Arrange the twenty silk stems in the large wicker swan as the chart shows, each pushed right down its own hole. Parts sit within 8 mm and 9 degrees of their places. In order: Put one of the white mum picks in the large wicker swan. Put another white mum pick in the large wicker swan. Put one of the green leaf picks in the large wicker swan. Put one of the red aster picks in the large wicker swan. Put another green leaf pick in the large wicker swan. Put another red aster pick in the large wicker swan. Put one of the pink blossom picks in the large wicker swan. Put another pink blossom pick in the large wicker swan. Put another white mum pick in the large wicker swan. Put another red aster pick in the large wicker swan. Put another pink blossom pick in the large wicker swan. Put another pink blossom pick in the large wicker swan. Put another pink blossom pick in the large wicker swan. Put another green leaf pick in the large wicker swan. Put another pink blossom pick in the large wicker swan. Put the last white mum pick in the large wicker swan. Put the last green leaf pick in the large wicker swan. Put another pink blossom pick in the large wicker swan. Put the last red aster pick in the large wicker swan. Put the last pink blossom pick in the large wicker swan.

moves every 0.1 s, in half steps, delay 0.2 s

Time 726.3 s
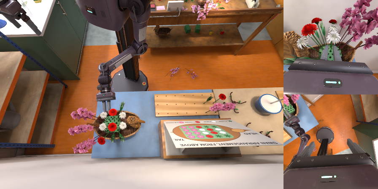C567 R370609376500600500408499539110e350539449 L445700300510528404402521495015e496674410

L583544554510484508500
L593548543510484508500
L597548531510484508500
L602548525511486506500
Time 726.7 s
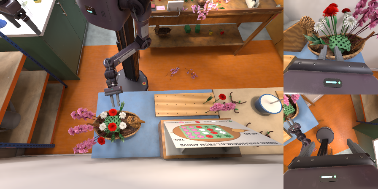C567 R369609376500600500408500539110e350539449 L459707312518534408402516487024e503673421

L601544520509488503500e555488517
L605538515509490503500
L607534509509492503500
L606530507509494503500
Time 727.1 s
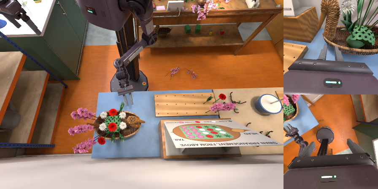C567 R370609376500600500408500539110e350539449 L481717317526542413403514478024e514671427

L606526507508496503500
L606522505506496502500
L607520503506498500500
L607518503506498500500
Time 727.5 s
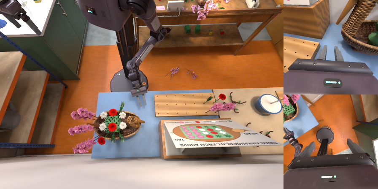C567 R370609375500600500408499539110e350539449 L504724319528548417404513475024e528665431

L607514503506498500500e561458502
L608512506506500502500
L607512508506500502500
L607510509
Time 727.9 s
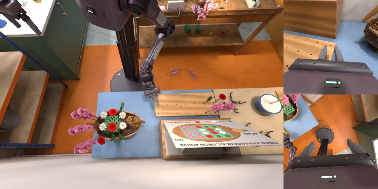C567 R370609375499600500408499539110e350539449 L528728319529552420404514474024e541657432

L604506511502502501500
L605504513502502501500
L607502516501502503500
L606500518e530462498
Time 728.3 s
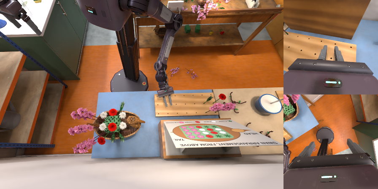C567 R370609375499600500408499539110e350539449 L552730321528554421404513475024e551648434

L603498521497502503500e527466497
L602496523494502504500
L603494525494502506500
L601492526492504506500
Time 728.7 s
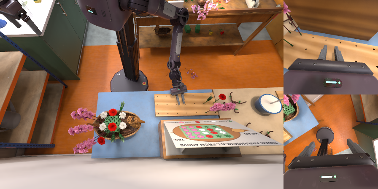C567 R370609375499600500408499539110e350539449 L575730324525554420403511477024e557640434

L600490530490506505500
L600486530489506507500
L594482528488506504500
L587478524489506501500
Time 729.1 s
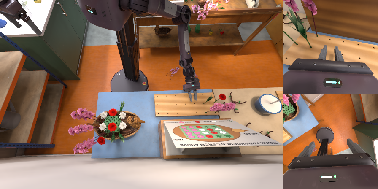C567 R370609375499600500408499539110e350539449 L598729330520550416402505480024e559637433

L568482517492506499500
L545484511494504498500
L521492507
L505496504
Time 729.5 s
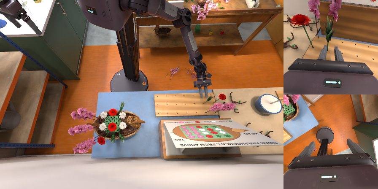C567 R370609375499600500408499539110e350539449 L615725334515544411401502484024e560638429

hold
hold
hold
hold
hold
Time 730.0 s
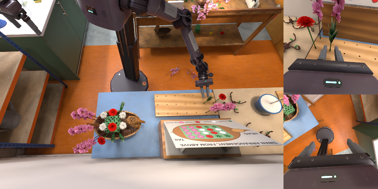C567 R370609375499600500408499539110e350539449 L616725334515543411401503484024e560639427

L497496503
hold
hold
L499498504
hold
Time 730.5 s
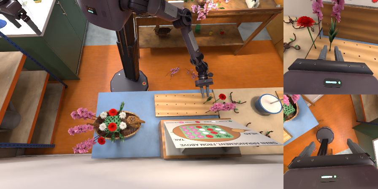C567 R370609375499600500408499539110e350539449 L616725335516543411401503484024e560638428

L501504490
L504516470
L505522455
L507522456
L504514470
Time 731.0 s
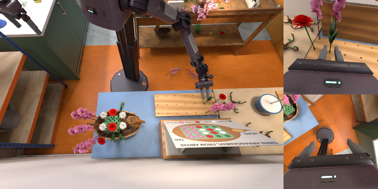C567 R370609376499600500408499539110e350539449 L617727330515543411401502484024e559641424

L501504490
hold
L498496506
L499496504500500500476
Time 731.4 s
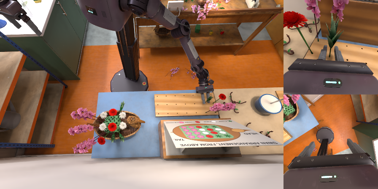C567 R370609375499600500408499539110e350539449 L618730324515543411401503484024e558645415

hold
hold
hold
hold
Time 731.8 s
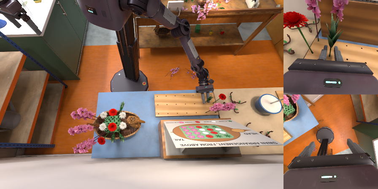C567 R370609375499600500408499539110e350539449 L618730325515543411401503484015e558645415

hold
L497488503
L497474501
L497458501
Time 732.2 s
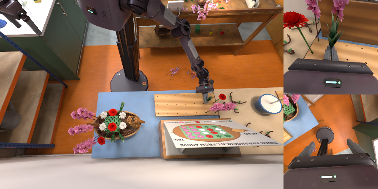C567 R370609375499600500408499539110e350539449 L618730325516543411401503484002e558645415

L497444503
L497452503
L499476502
hold
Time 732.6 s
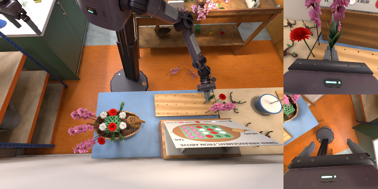C567 R370609375499600500408499539110e350539449 L618721325516544411401503484002e561639422

L500498500
hold
L483494500498500499500e502494505
L454490497494500498500e500494519
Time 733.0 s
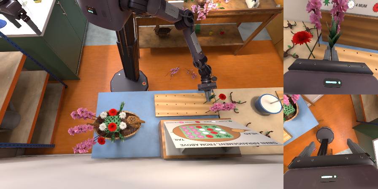C567 R370609375499600500408499539110e350539449 L618720324515543411401503484002e562637423

L427488492492500497500
L405488488490500499500
L395488485492500499500
L393488486494500498500
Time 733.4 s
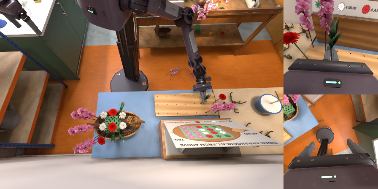C567 R370609375499600500408499539110e350539449 L606718322516540410401503484002e562635427

L392488488496500499500
L391490490e490506518
L391490492496502501500e489510513
L391490496e483518513
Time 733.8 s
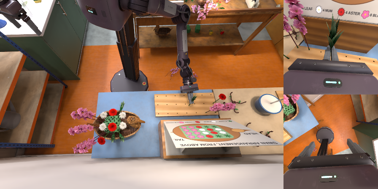C567 R370609375499600500408499539110e350539449 L583716319517536408401503483002e559637435

L391490496496500499500e479522512
L391492498496500499500e476528509
L389492502494500500500e471532509
L391490504494500500500
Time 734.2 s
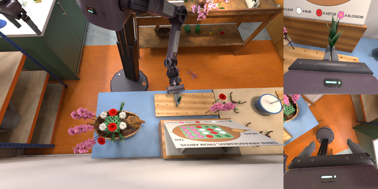C567 R370609375499600500408499539110e350539449 L559714317517534407401503484002e555640438

L392490505494502500500
L392490507492502499500
L391488509489502501500
L390488511489504501500
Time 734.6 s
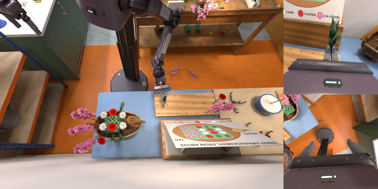C567 R370609375499600500408499539110e350539449 L535713318516530406401503484002e548647440

L390488513487506500500
L390488513487506502500
L392486513487508502500e453532494
L391486515485510501500e456528491
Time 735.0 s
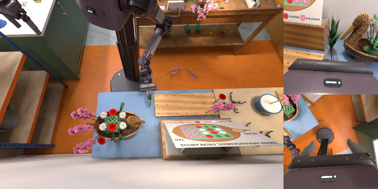C567 R370609375499600500408499539110e350539449 L511710320513522403401501487002e537656441

L390486517483510500500e452528492
L392484518483512500500
L392480511483514500500
L391478503480514502500
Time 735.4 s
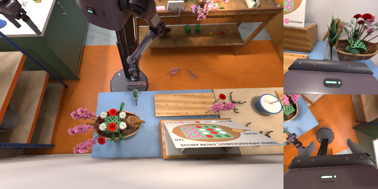C567 R370609375499600500408499539110e350539449 L486707323507510401400500493002e527662440

L398474488482514502500
L412470467484512503500
L434470458488510504500
L459476460492506504500
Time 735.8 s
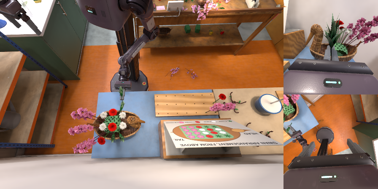C567 R370609376499600500408499539110e350539449 L463702322497497400400498504002e516667437

L481484474
L497492490
L502498501
hold
